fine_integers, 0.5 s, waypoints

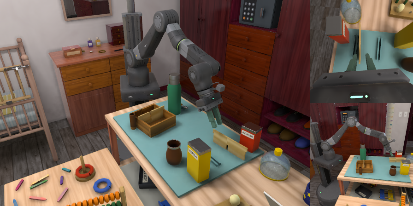R 789 266 899, 43 24 -87, 53 -85 3, 26. Camera 1601 -97 1468, -87 11 -47, 15 99 -4
78949,26636,89890,-28155,-8223,-7463,2581

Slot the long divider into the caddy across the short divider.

80167,28214,88411,-28277,-6908,-7824,2581
